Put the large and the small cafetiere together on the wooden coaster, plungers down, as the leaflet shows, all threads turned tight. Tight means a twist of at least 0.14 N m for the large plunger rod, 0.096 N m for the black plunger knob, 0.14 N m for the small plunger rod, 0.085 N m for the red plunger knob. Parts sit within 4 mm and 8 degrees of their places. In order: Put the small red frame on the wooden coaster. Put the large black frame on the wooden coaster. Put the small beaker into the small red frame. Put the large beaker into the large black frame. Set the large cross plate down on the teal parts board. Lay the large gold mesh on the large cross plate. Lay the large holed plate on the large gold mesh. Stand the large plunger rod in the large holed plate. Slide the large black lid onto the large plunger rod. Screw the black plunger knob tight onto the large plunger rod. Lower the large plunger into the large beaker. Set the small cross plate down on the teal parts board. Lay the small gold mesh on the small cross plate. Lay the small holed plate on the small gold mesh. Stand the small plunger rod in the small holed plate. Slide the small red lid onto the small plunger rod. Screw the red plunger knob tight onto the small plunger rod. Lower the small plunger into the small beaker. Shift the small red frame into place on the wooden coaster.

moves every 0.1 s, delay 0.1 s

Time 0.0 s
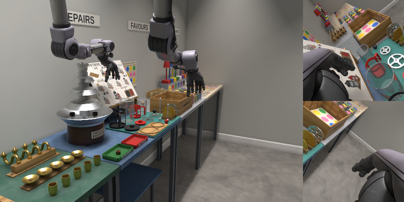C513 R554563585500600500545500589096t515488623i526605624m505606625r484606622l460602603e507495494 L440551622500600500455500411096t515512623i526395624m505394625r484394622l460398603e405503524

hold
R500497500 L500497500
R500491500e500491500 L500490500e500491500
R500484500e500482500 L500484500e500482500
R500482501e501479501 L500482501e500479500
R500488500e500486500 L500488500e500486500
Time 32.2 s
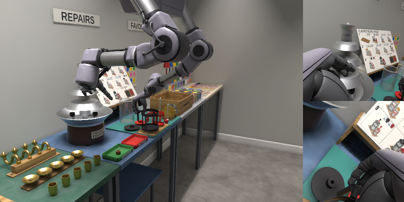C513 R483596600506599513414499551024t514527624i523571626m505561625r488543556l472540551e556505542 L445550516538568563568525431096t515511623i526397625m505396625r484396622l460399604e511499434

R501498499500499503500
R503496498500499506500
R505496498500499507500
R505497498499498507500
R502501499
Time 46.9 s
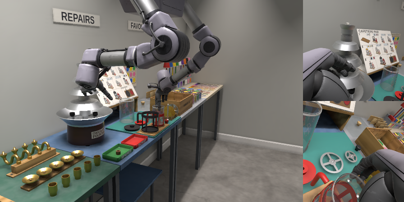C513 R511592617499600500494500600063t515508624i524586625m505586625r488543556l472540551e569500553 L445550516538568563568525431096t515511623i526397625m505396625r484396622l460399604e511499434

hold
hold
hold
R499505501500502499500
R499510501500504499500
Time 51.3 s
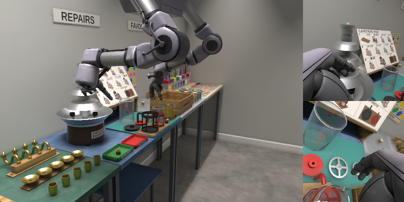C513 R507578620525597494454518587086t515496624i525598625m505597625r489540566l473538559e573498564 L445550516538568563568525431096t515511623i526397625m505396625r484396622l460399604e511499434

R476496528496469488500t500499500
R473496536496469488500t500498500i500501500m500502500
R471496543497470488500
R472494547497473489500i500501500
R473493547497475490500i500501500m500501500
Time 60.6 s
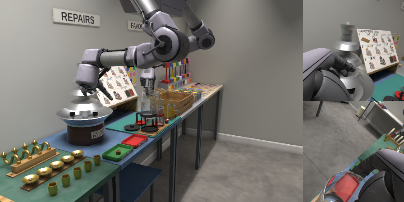C513 R498564592503600499480500402090t515493624i525599626m505597626r488543556l472541551e571491597 L445550516538568563568525431096t515511623i526397625m505396625r484396622l460399604e511499434

R500488500
R500487500
R500487500t503531503i499489502m500485499
R500492500
hold
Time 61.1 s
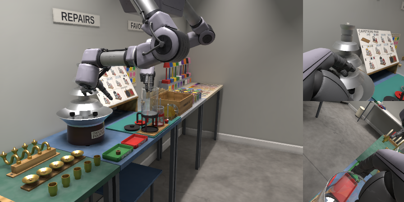C513 R498558592504600499480500402090t514493624i525599626m505598626r488543556l472541551e573485604 L445550516538568563568525431096t515511623i526397625m505396625r484396622l460399604e511499434

R500500499
hold
hold
R498499501498500498500
R497498501497500496500
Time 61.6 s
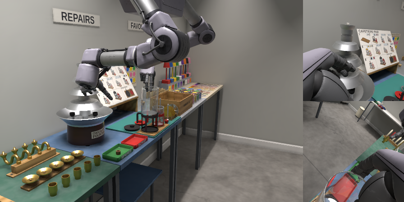C513 R498558592504600498480499402090t515493624i525599626m505598626r488543556l472541551e573484605 L445550516538568563568525431096t515511623i526397625m505396625r484396622l460399604e511499434

R498502502
R500507501t504531503
R501508502498500500500
R500506503497500501500
R501505505497500501500
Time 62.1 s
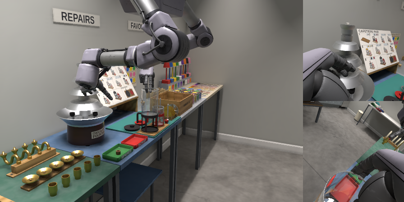C513 R498560592507600494480495402090t517493625i525599626m505598626r488543556l472541551e570488603 L445550515538568563568525431096t515511623i526397625m505396625r484396622l460399604e511499434

R501505504497500501500
R500505502
R500504501t501531503
R500503501
R500502502
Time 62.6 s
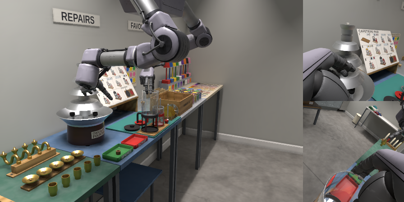C513 R498563594506599491480492402090t517493625i525599626m505598626r488543556l472541551e569488604 L445550516538568563568525431096t515511623i526397625m505396625r484396622l460399604e511499434

R500503502
R500504500
R499504497501500499500
R499505496503500499500
R499507494504500499500t499531503
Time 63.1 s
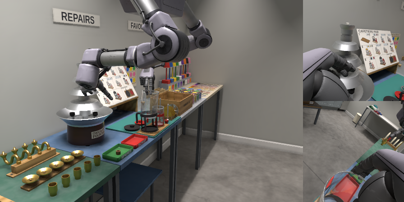C513 R498564593506599492480493402090t517493625i525599626m505597626r488543556l472541551e569490603 L445550516538568563568525431096t515511623i526397625m505396625r484396622l460399604e511499434

R499508495503500499500
R499508497502501500500
hold
hold
hold
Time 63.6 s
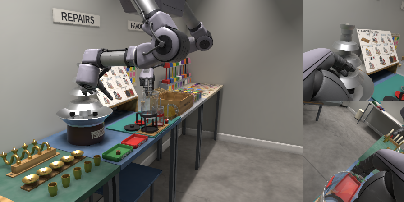C513 R498564592507600496480497402091t517492624i525599626m505597625r488543556l472541551e569493597 L445550516538568563568525431096t515511623i526397625m505396625r484396622l460399604e511499434

R498502501500500500500
R499497501
R499492500
R500488500
R500486500
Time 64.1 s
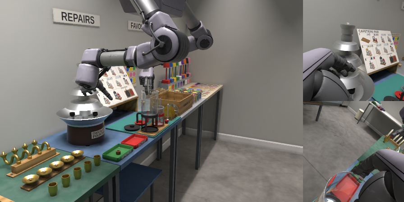C513 R497562592507600496480497402090t515493624i525599626m505598626r488543556l472541551e570491599 L445550516538568563568525431096t515511623i526397625m505396625r484396622l460399604e511499434

R500487500
R500492500t503532503
hold
hold
hold
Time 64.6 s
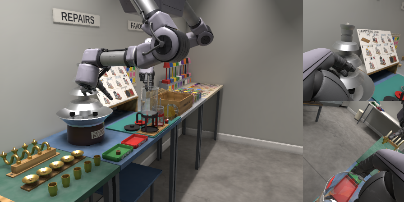C513 R497557592507600496480497402090t516493624i525599626m505598626r488543556l472541551e571486605 L445550516538568563568525431096t515511623i526397625m505396625r484396622l460399604e511499434

R499500501499500498500
R499500501498500496500
R499503501498500496500
R500507500500500498500
R500508498502500500500
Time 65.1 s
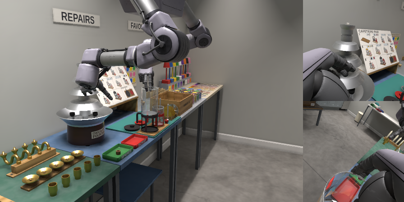C513 R497558592511599493480496402090t516493625i525599626m505598626r488543556l472541551e569489604 L445550516538568563568525431096t515511623i526397625m505396625r484396622l460399604e511499434

R499506496503500500500t503532503
R499505496503500499500
R499505496503500499500
R500505498
R500504499501500500500
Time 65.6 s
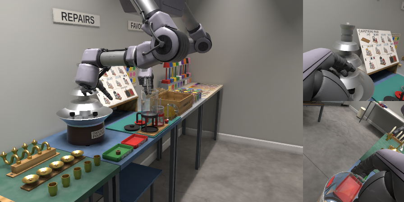C513 R497562590512599498480501402090t517493625i525599626m505597626r488543556l472541551e568496594 L445550516538568563568525431096t515511623i526397625m505396625r484396622l460399604e511499434

R499502499
R499502498
R500503499
R500504500
R500504502499500500500
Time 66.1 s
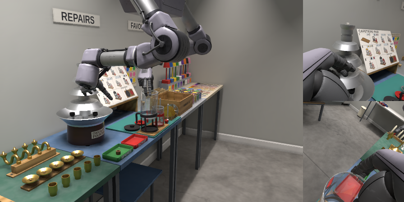C513 R497564590512599499480501402090t517493625i525599626m505597626r488543556l472541551e567498591 L445550516538568563568525431096t515511623i526397625m505396625r484396622l460399604e511499434

R500505505497500500500
R501507506497500501500
R501508506497500501500
Rt498532503
hold
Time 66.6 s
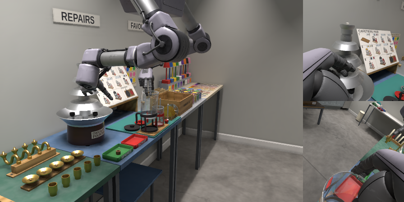C513 R498564592512599494481496402091t519493625i525599626m505597625r488543556l472541551e567496595 L445550516538568563568525431096t515511623i526397625m505396625r484396622l460399604e510499434

hold
R499502501
R499497501
R500492500
R500488500
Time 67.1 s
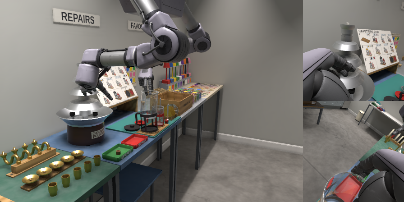C513 R497563592511599494480496402090t516493625i525599626m505598626r488543556l472541551e567495597 L445550516538568563568525431096t515511623i526397625m505396625r484396622l460399604e511499434

R500486501t503531503
R500487500
R500492500
R500498500
hold
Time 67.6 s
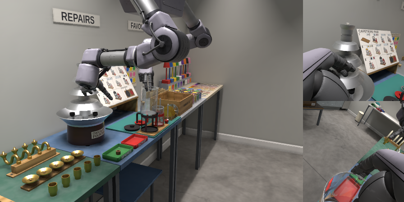C513 R497557592511599494480496402090t516493625i525599626m505598626r488543556l472541551e569489604 L445550516538568563568525431096t515511623i526397625m505396625r484396622l460399604e511499434

hold
R499499500499500498500t503531503
R499499500498500496500
R499503500
R500508501499500499500
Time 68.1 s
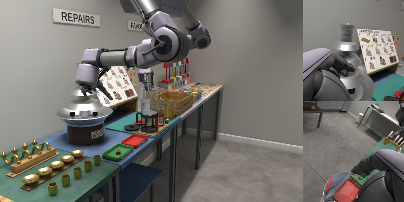C513 R497557592515599492480495402090t517493625i525599626m505598626r488543556l472541551e568490604 L445550516538568563568525431096t515511623i526397625m505396625r484396622l460399604e511499434

R500508502498500500500
R500506504498500500500
R500506505497500500500
R501505503497500501500
R500504502
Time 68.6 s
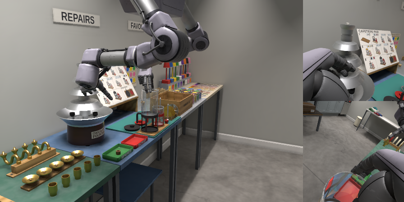C513 R497561594515598488480491402090t518493625i525599626m505598626r488543556l472541551e565493602 L445550516538568563568525431096t515511623i526397625m505396625r484396622l460399604e511499434

R501504501
R500503501t503532503m499486499
R500502502
R500503502
R500504500
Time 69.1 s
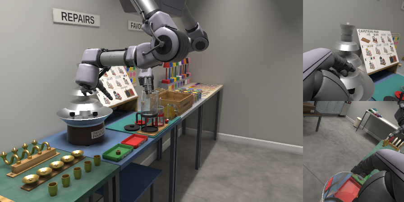C513 R498563594514598487480490402090t519493625i525599626m505598626r488543556l472541551e565494602 L445550516538568563568525431096t515511623i526397625m505396625r484396622l460399604e511499434

R500504498501500499500
R499505496503500499500
R498507494503501499500
R498508494503501500500t500531503
Rt496531503
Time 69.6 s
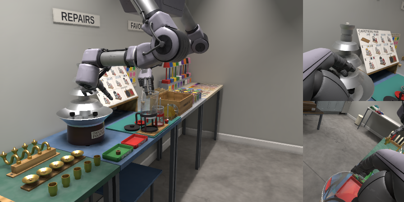C513 R498564593515598490480494402090t520493625i525600626m505598625r488543556l472541551e564496598 L445550516538568563568525431096t515511623i526397625m505396625r484396622l460399604e511499434

R499507498501501500500
hold
hold
R500503500500500500500
R502500499
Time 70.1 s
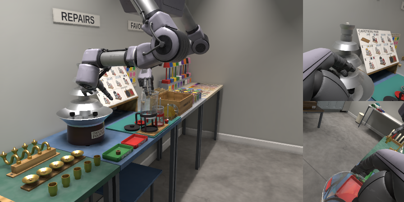C513 R497564592515598492480495402091t518493625i525600626m505598625r488543556l472541551e565497596 L445550516538568563568525431096t515511623i526397625m505396625r484396622l460399604e511499434

R504500498
R505500498
R503500499t501531503
hold
Rt503531503
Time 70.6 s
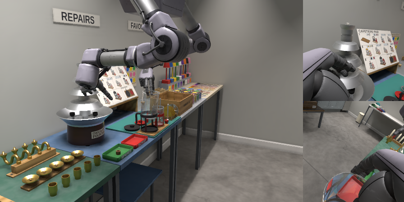C513 R499564592515599492480496402090t515493625i525599626m505598625r488543556l472541551e566495597 L445550516538568563568525431096t515511623i526397625m505396625r484396622l460399604e511499434

hold
hold
R499500499499500498500
R498499499499500497500
R497499500500500497500
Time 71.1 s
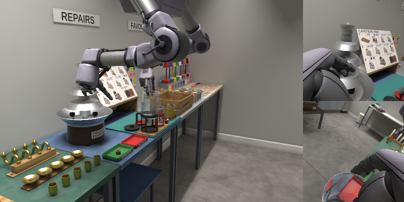C513 R499564591517598492480495402090t517493625i525599626m505598625r488543556l472541551e566496596 L445550516538568563568525431096t515511623i526397625m505396625r484396622l460399604e511499434

R498499500500500496500t503531503
R499500500
hold
hold
hold
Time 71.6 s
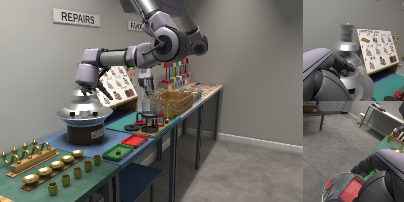C513 R498563592521597492480496402090t518493625i525599626m505598625r488543556l472541551e563499595 L445550516538568563568525431096t515511623i526397625m505396625r484396622l460399604e511499434

R500502500
R499504500500500499500
R498506501499500498500
R496506501499500498500
R497504501
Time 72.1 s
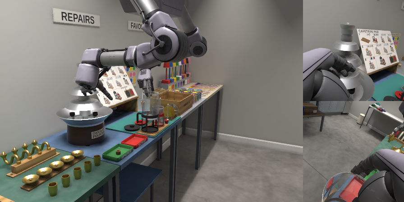C513 R498565592523597491480495402090t518493625i525599626m505598625r488543556l472541551e562501593 L445550516538568563568525431096t515511623i526397625m505396625r484396622l460399604e511499434

hold
hold
hold
R501511500
R501522500
R500526499
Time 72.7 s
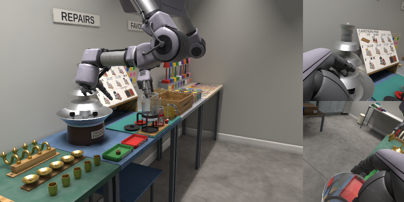C513 R497568592523597491480495402090t518493625i525599626m505598625r488543556l472541551e559503591 L445550516538568563568525431096t515511623i526397625m505396625r484396622l460399604e511499434

R500525500500500501500
R501522500
R501516500
R500512500
R500510500
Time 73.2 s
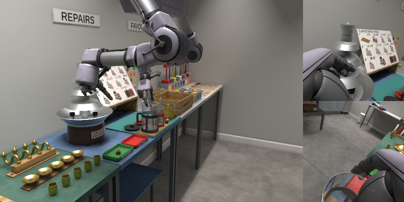C513 R498580592522597490480495402090t518493625i525599626m505598625r488543556l472541551e554508584 L445550516538568563568525431096t515511623i526397625m505396625r484396622l460399604e511499434

R500505500
hold
hold
R500501500
R500502500t502523503i499492502m499489500
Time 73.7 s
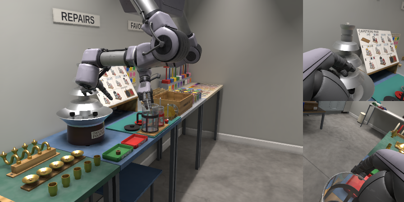C513 R498583592522597490480495402090t518493625i525599626m505598625r488543556l472541551e552509583 L445550516538568563568525431096t515511623i526397625m505396625r484396622l460399604e511499434

Rt501508502i500497501m500496500
Rt499500500i500501500m500501500
Rt499499500
Rt499500500i500501500m500501500
Rt499500500
Rt500499500m500503500
Rt500498499
hold
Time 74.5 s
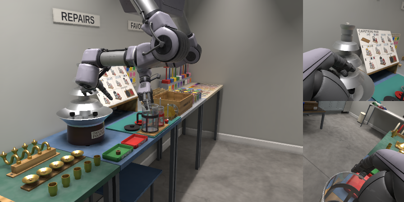C513 R498584592522597491480495402096t518490624i526602626m505601625r488543556l472541551e552509582 L445550516538568563568525431096t515511623i526397625m505396625r484396622l460399604e511499434

Rt500499500
hold
hold
Ri500499500
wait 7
R500499500
R500492500
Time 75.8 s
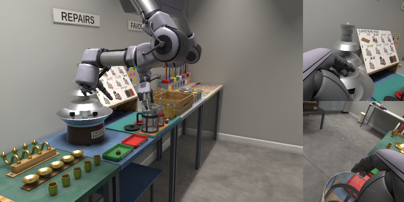C513 R498584592522597490480495402096t518489624i525601626m505603625r488543556l472541551e552509583 L445550516538568563568525431096t515511623i526397625m505396625r484396622l460399604e511499434

R500485500
R500482500t499500500i500502500m500502500r500499503l500499502
R500482501t498502500m500501500r500498506l501498505
R497487504501502501500t498501500r500498508l501498506
R493491508502504501500t498503501i500498500m500498500r500499508l501498507
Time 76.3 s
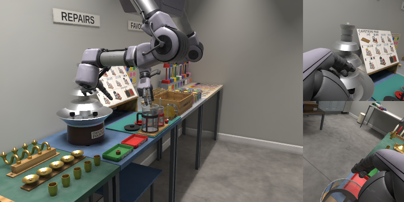C513 R498576592522597491480495402096t517490624i526603625m505604625r488541558l472539552e556507586 L445550516538568563568525431096t515511623i526397625m505396625r484396622l460399604e511499434

R491493509502505501500t499505501r500499505
R491494508502505501500t499504501i500499500
R492494508502505502500t499503500i500497500m500496500
R492495508502505501500t500504501i500497501r500500499
R492496509502505501500t500500499i500499500m500499500r500501500
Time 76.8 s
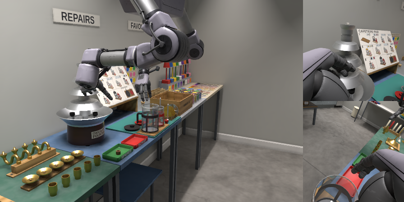C513 R493572596519598493471499404091t515495625i525600626m505602625r489540566l473537559e558504592 L445550516538568563568525431096t515511623i526397625m505396625r484396622l460399604e511499434

R492497509502506501500t500502500i500497500m500497500
R492499509501507501500t500502499m500495500r500500501
R492501509501507501500t500504500i500497500
R493502509501507500500t500504500i500497500m500495500
R493503510501507500500t500505500i500497500m500495500
